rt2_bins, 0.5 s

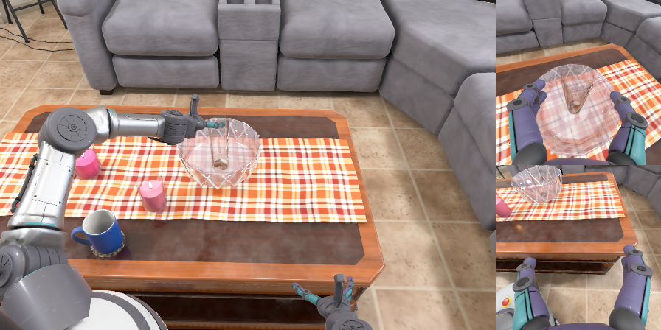R 404 -118 193, 53 64 -56, 77 -64 0, 83, tips 0 -54 94, 8 53 94, -8 53 95. L 526 370 240, 80 30 -52, 35 -94 0, 72, tips 0 42 96, 8 -41 97, -8 -41 97. Camera 72 -245 870, 48 49 -73, 72 -69 1

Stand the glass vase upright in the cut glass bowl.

0 128 128 128 128 128 128 0 128 128 128 128 128 128 128 128 128 77 109 146 128 128 128 35 128 128 128 128 128 128 128 128 128
